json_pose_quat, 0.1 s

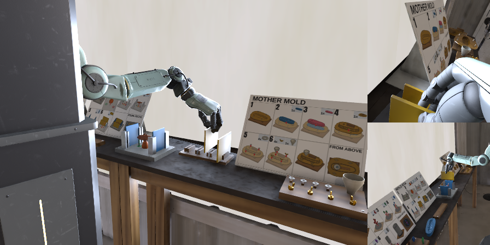R -30 -697 132, 6 -34 -94, -96 -27 4, 1, tips 19 45 148, 31 65 150, 8 65 149, -13 48 75. Base. Camera -681 118 402, 69 -69 -23, -70 -71 1
{"arm": {"position": [-0.030, -0.697, 0.132], "rotation": [0.121, 0.786, -0.593, 0.127], "gripper": 0.001, "thumb": [0.019, 0.045, 0.148], "index": [0.031, 0.065, 0.150], "middle": [0.008, 0.065, 0.149], "ring": [-0.013, 0.048, 0.075]}, "base": [0.000, 0.000, 0.000]}

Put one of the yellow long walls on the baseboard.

{"arm": {"position": [-0.010, -0.689, 0.149], "rotation": [0.109, 0.819, -0.547, 0.134], "gripper": 0.000, "thumb": [0.021, 0.058, 0.143], "index": [0.029, 0.057, 0.147], "middle": [0.008, 0.058, 0.146], "ring": [-0.013, 0.049, 0.072]}}
